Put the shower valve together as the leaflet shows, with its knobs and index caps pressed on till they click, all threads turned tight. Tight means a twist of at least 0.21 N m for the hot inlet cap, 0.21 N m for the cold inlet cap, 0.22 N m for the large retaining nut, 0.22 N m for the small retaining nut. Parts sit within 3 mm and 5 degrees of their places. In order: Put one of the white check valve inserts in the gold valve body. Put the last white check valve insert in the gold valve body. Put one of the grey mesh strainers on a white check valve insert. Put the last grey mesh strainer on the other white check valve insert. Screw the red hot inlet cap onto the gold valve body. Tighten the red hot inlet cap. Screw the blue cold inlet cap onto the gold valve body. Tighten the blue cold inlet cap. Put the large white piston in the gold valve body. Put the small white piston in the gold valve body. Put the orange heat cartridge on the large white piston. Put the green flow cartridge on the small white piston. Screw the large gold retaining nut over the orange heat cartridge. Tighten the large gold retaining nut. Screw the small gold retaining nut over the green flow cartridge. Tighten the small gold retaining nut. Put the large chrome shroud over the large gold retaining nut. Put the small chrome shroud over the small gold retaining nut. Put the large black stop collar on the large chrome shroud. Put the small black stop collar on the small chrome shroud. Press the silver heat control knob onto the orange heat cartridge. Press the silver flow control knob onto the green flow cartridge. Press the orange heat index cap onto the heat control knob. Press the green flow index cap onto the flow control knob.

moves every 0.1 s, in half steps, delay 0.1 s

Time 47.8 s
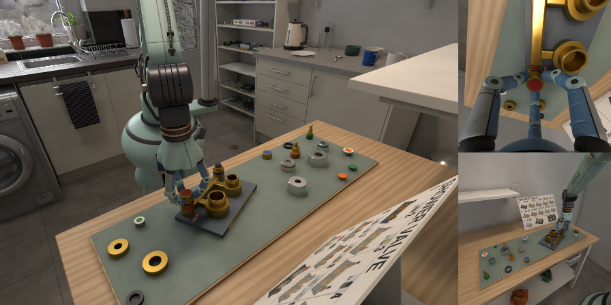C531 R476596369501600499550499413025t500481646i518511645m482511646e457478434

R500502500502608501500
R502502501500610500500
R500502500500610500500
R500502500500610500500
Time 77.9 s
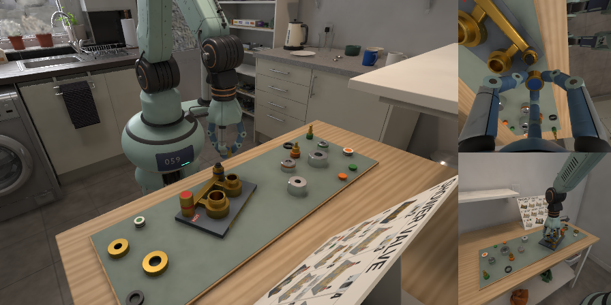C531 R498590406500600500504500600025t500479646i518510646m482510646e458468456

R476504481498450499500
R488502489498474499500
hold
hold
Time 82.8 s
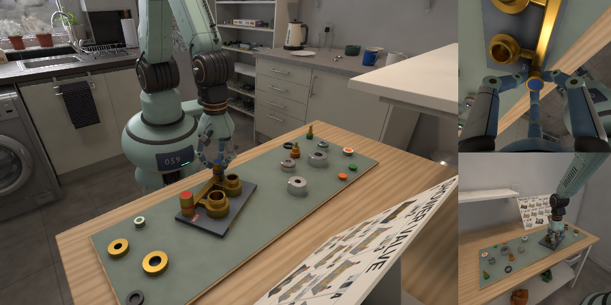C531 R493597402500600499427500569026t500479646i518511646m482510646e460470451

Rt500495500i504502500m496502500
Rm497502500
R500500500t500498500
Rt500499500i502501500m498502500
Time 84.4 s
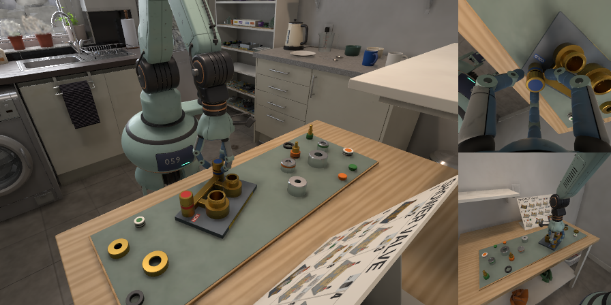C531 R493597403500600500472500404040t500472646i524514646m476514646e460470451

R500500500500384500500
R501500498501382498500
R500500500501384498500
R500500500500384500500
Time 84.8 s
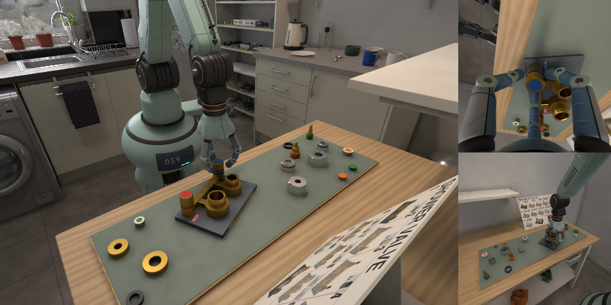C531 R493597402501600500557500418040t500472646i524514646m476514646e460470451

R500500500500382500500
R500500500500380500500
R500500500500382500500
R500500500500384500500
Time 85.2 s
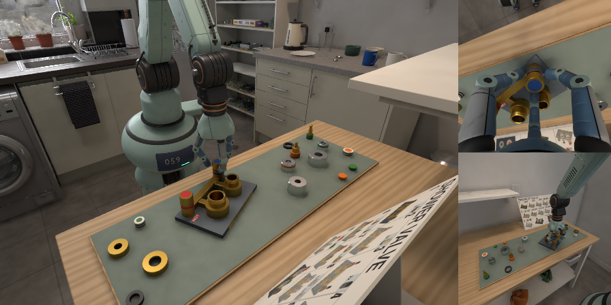C531 R493597402500600501600500493040t500472646i524514646m476514646e460470451

R500500500500382500500
R500500500500382500500
R500500500500380500500
R500500500500382500500
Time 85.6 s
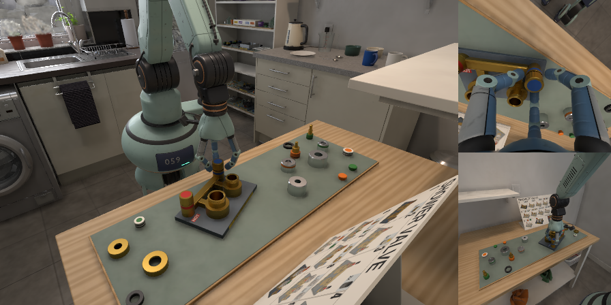C531 R493597402500600501567500574040t500472646i524514646m476514646e460470450

R500500500500384500500
R500500500501384498500
R500500500501390498500t500505500i496498500m504498500
R500500500498432499500
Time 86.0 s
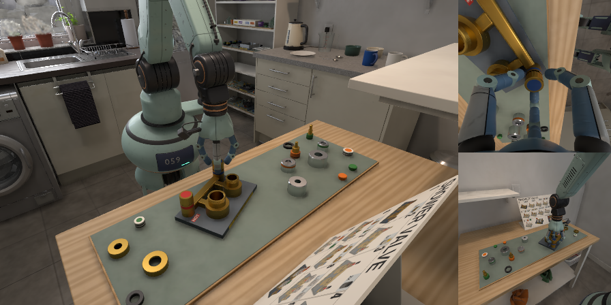C531 R493597402499600501485499599040t500472646i524514646m476514646e460470450

R500500500498476499500
R499500502500496500500t500505500i496498500m504498500
Rt500505500i496498500m504498500
R500500500t500499500i496498500
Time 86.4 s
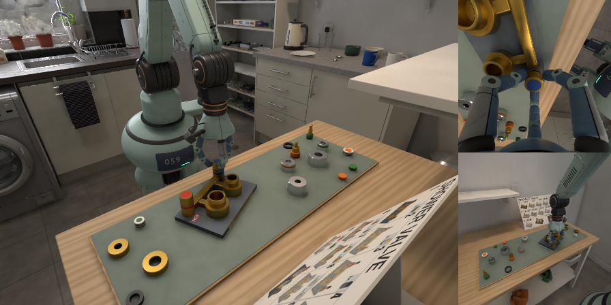C531 R493597402500600500466500594030t500477647i520511646m480511646e460470451

Rt500499499i496498500m500501500
Rt500505498i496497498m505497498
Rt500511496i491495495m509494495
Ri491495495m510494495
R500500500500508500500t500509497
R500500500500550500500i491495496
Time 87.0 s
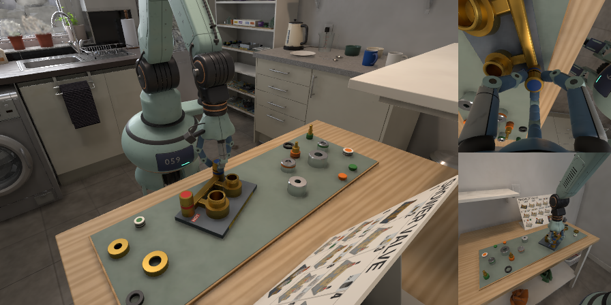C531 R493597402499600500466500594026t500478646i518510646m482511646e460470451

R500500500500594500500
R500500500500614500500i490495496m510494496
R500500500500618500500t500510496i489494495m511493495
R500500500500618500500t500511496i487493494m512492494
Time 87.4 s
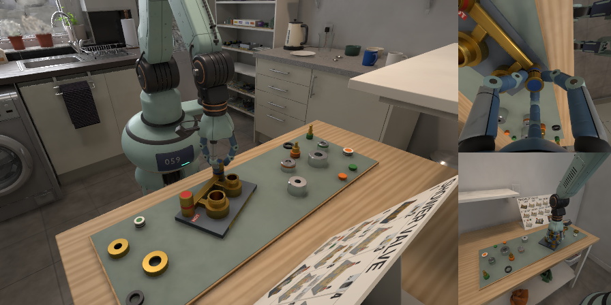C531 R493597402500600500524500597026t500479646i518510646m482511646e460470451

R499500502502616501500i486493493m513491493
R499500502502618501500
R500500500500618500500t500511495
R500500500500620500500
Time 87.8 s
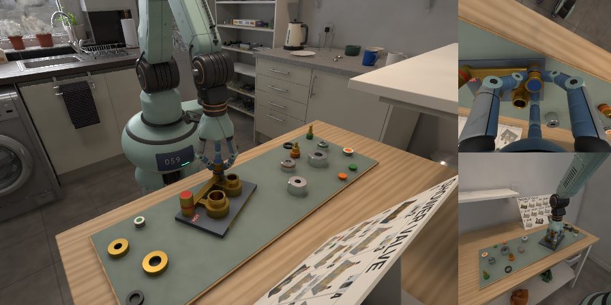C531 R493597402500600501591500542026t500479647i517511646m482511646e460470450

R500500500500618500500
R500500500500616500500
R500500500500616500500
R500500500502618501500
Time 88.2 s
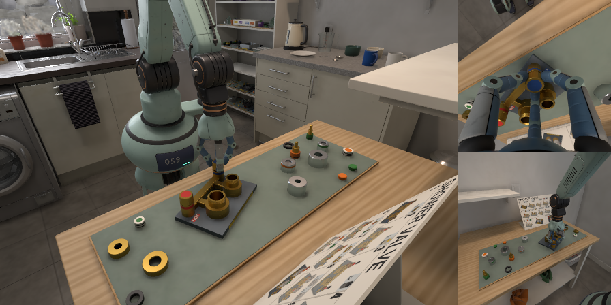C531 R493597402500600500594500465025t500479646i518511646m482511646e460470451

R500500500502620501500
R497500501500618500500
R497500501500616500500
R499500502500618500500i487494494m513492494
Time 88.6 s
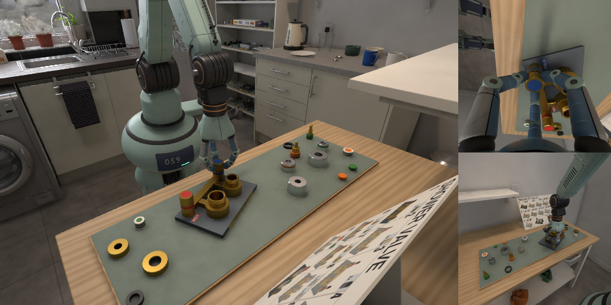C531 R493597402501600500521500402026t500479646i518511646m482511646e460470451

R500500500499618502500
R500500500499618502500
R499500502500618500500i486493493
R497500501500616500500
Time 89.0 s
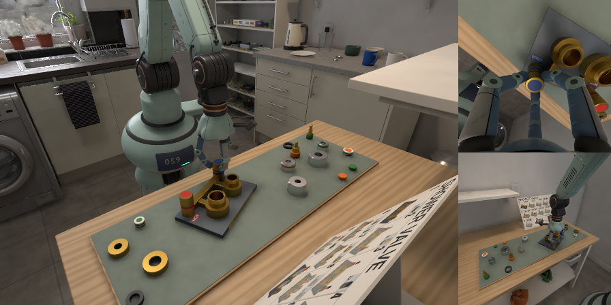C531 R493597402500600499436500423026t500480646i518511646m483512646e460470451

R497500501500618500500i486494494m512491494
R500500500500620500500
R500500500500618500500
R499500502500616500500
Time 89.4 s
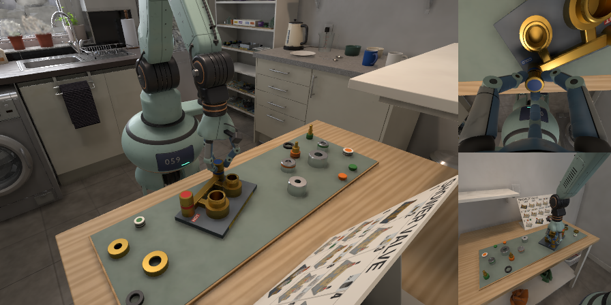C531 R493597402500600500400500501026t500479646i518510646m483511646e460470451

R499500502500610500500
R499500502500570500500
hold
hold
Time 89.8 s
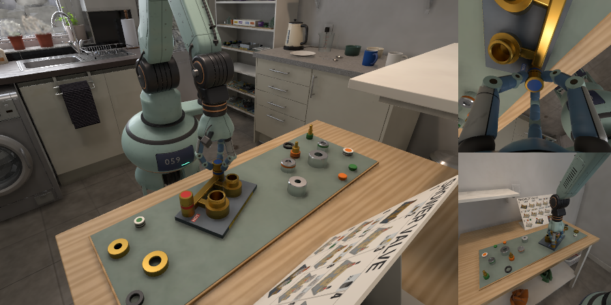C531 R493597402500600500427501568026t500479646i518510646m483511646e460470451

hold
Rt500506498i493497497m506496497
Rt500499500i499500500m501500500
Rt500498500i502501500m498501500
R500500500t500496500i504502500m496502500
Rt500495500i505503500m495503500
Rt500495500i504503500m495502500
Rt500497500
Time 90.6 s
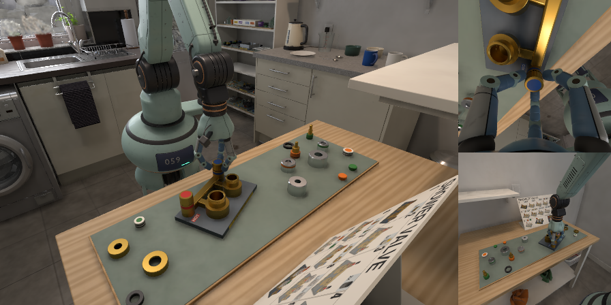C531 R493597402500600500427500569034t500474647i522512646m479513646e460470451

hold
R500500500500474500500
R500500500500426500500
R500500500500394500500
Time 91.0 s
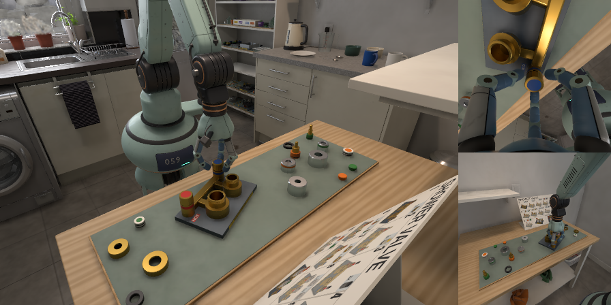C531 R493597402500600500422500563040t500472647i524514646m476514646e460470451

R500500500500386500500
R500500500500384500500
R500500500500382500500
R500500500500382500500
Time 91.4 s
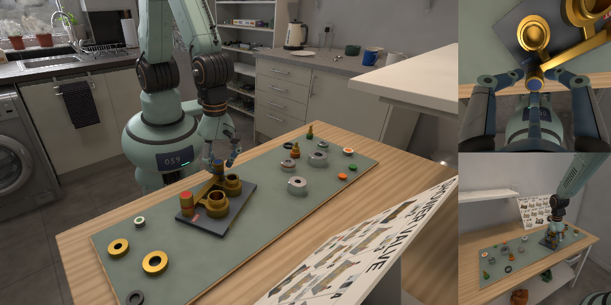C531 R493597402500600500401500484040t500472647i524514646m476514646e460470451

R500500500500380500500
R500500500500382500500
R500500500501382498500
R500500500501384498500
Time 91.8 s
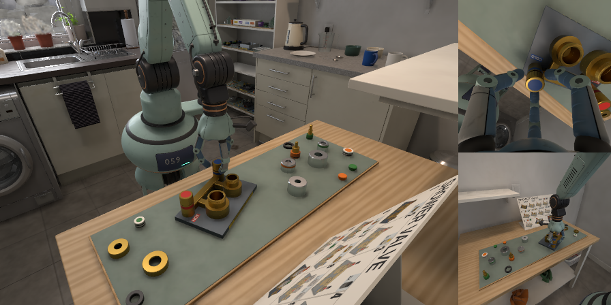C531 R493597402500600499452499412040t500472647i524514646m476514646e460470451

R500500500500382500500
R500500500500382500500
R500500500500384500500
R498500499500382500500
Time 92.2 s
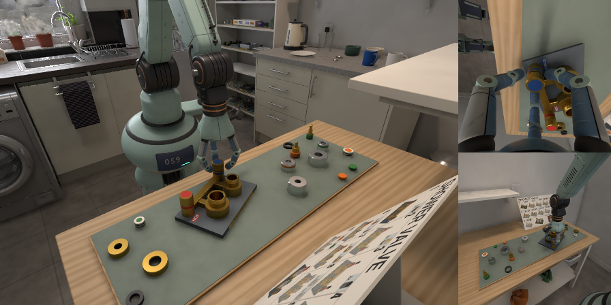C531 R493597403501600500537500407040t500472647i524514646m476514646e460470451

R500500500500382500500
R500500500500384500500
R500500500500382500500
R500500500500382500500
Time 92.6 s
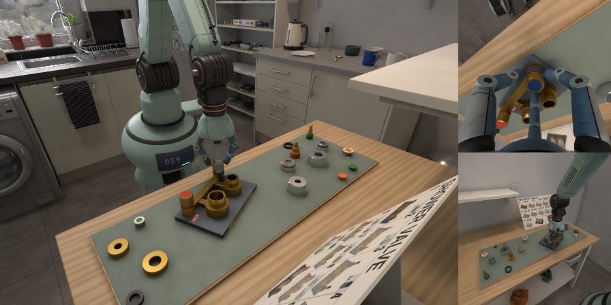C531 R493597402500600500596500471040t500472647i524514646m476514646e460470450

R500500500500382500500
R500500500500382500500
R500500500500382500500
R500500500500384500500
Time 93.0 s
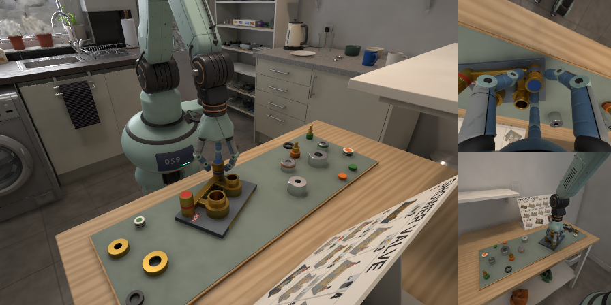C531 R493597402500600500582500557040t500472647i524514646m476514646e460470450

R500500500500382500500
R500500500500382500500
R500500500500382500500
R500500500500410500500t500505500i496498500m504498500
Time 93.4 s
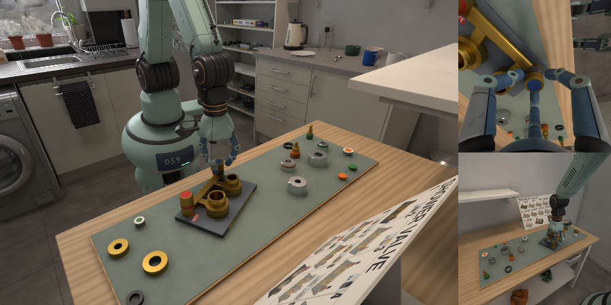C531 R493597402499600500507500600040t500472647i524514646m476514646e460470450

R500500500500456500500
Rt500505500i496498500
Rt500505500i496497500m504498500
Rt500505500i496497500m504498500
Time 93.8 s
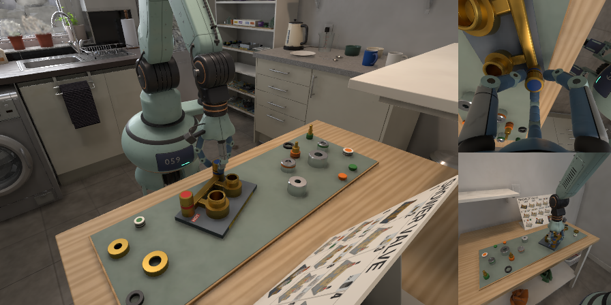C531 R493597402499600500465500594032t500476647i521512646m479512646e460470450

Rt500501500i496497500m504498500
Rt500503499i498499499m502499499
Rt500507497i493496497m507496497
Rt500511495i488493494m512493494
Rt500512495i487492493m513492493
R499500502500528500500
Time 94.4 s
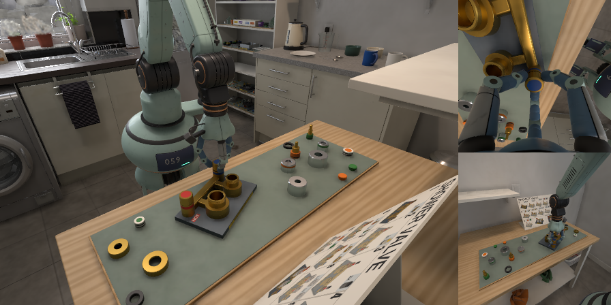C531 R493597402499600500466500594026t500479647i518510646m481511646e460470450

R499500502500574500500
R500500500500606500500
R500500500500618500500i487494494
R500500500500618500500
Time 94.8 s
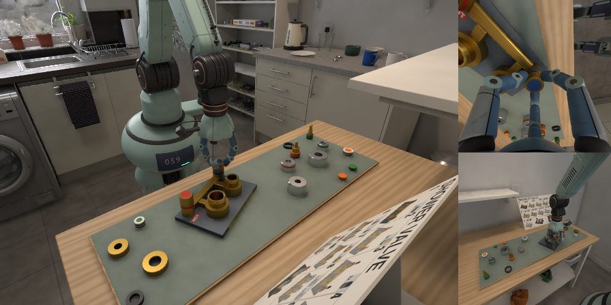C531 R493597402499600500524500597026t500479647i518510646m482511646e460470450

R500500500500618500500
R500500500500618500500
R500500500500618500500
R500500500500618500500
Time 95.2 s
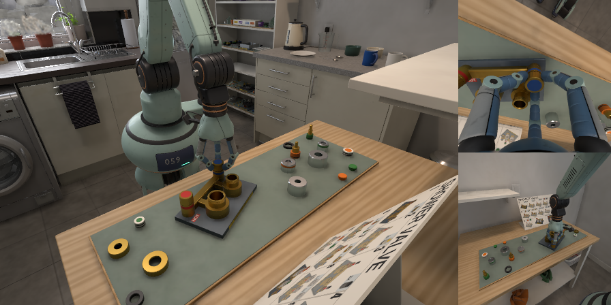C531 R493598402500600500591500542026t500479647i518510646m482511646e460470450

R500500500500618500500
R500500500500618500500
R500500500500618500500
R497500501500618500500
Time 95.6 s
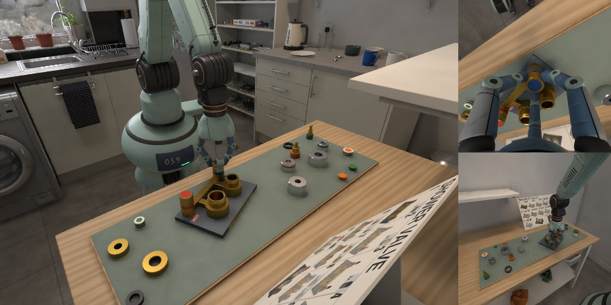C531 R493598402500600500589500455026t500479646i518510646m482511646e460470450

R497500501500618500500m511491494
R500500500500618500500
R500500500500618500500
R500500500500618500500
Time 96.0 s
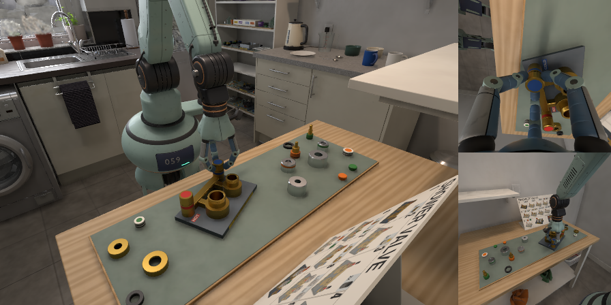C531 R493598402500600500521500402026t500480646i518511646m482511646e460470450

R499500502500618500500
R497500501500618500500
R497500501500620500500
R499500502500616500500
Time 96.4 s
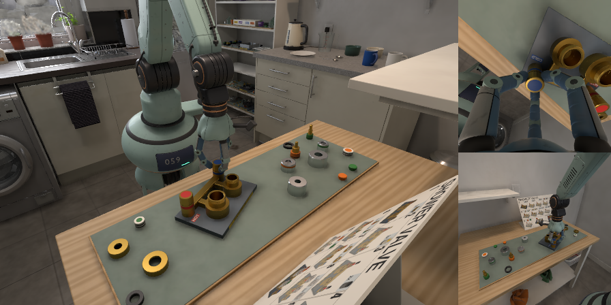C531 R493598402500600500436500423026t500479647i518510646m482511646e460470450

R499500502500616500500
R499500502500618500500
R499500502502618501500
R499500502502618501500
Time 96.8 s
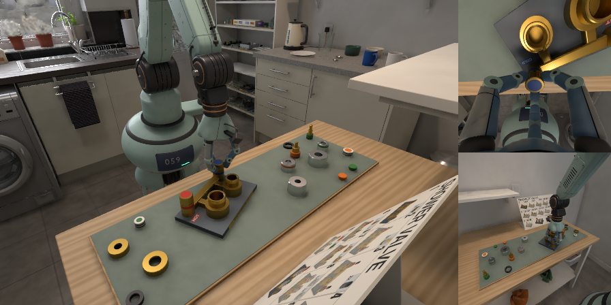C531 R493598402500600499400500501026t500479647i518510646m482511646e460470450

R499500502499618502500
R499500502499592502500
R499500502500544500500
hold
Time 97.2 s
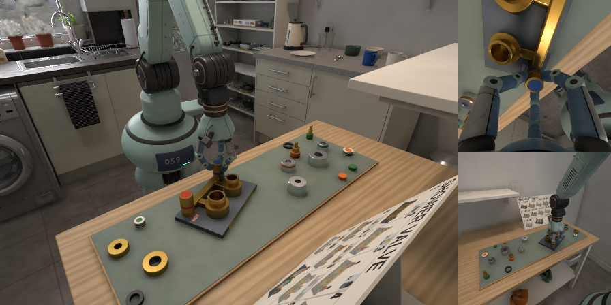C531 R493598402500600500427500568026t500479647i518510646m482511646e460470450

R499500502500502500500
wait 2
Rt500506498i493497497m506495498
Rt500501500i499500500m501500500
Rt500498500i502501500m498501500
Rt500496500i504502500m496502500
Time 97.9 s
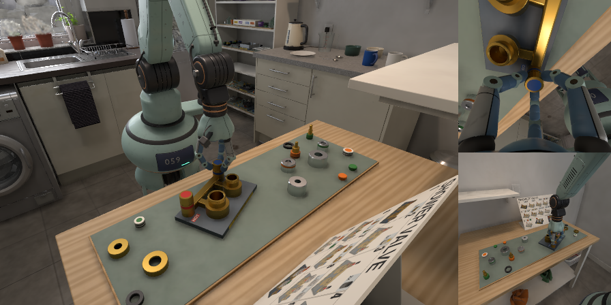C531 R493598402500600499428500569027t500478647i519510647m481511646e460470450

R500500500t500494500i505503500m495503500
Rt500494499i505503500
Rt500497499i503502500
hold
